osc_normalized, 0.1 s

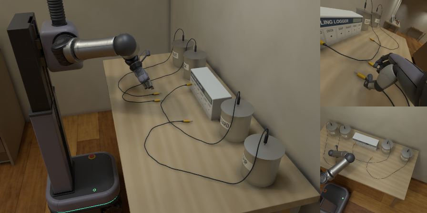R 442 -146 51, 48 0 -88, -1 -100 0, 13, tips 14 21 90, 14 58 91, 5 36 62, -9 34 56. Base. Camera 185 -1408 795, 19 81 -56, 97 -24 -2

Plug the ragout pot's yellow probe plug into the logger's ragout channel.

[0.019, -0.001, -0.024, 0.000, 0.000, 0.000, 0.66, 0.000, 0.000, 0.000, 0.000, 0.000, 0.000, 0.000, 0.000, 0.000, 0.000, 0.000, 0.000, 0.000, 0.000, 0.000]
